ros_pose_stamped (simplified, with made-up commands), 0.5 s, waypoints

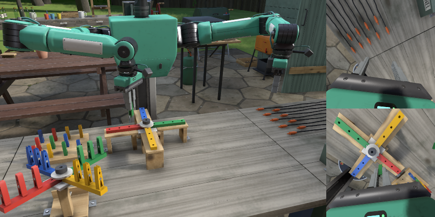R 520 -129 172, 0 0 -100, 76 -65 0, 11. L 545 459 194, 0 0 -100, 78 -63 0, 68. Base. Camera 1353 -202 566, -87 21 -44, 24 97 -1
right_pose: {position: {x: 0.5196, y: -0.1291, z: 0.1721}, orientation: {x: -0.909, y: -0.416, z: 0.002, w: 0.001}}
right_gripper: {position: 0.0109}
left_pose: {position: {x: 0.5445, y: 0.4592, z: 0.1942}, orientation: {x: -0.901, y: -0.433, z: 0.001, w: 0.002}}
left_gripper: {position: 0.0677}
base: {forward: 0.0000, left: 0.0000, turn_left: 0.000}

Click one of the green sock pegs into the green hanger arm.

right_pose: {position: {x: 0.5354, y: 0.0131, z: 0.1782}, orientation: {x: -0.750, y: -0.661, z: 0.001, w: 0.003}}
right_gripper: {position: 0.0000}
left_pose: {position: {x: 0.5445, y: 0.4592, z: 0.1943}, orientation: {x: -0.901, y: -0.433, z: 0.001, w: 0.001}}
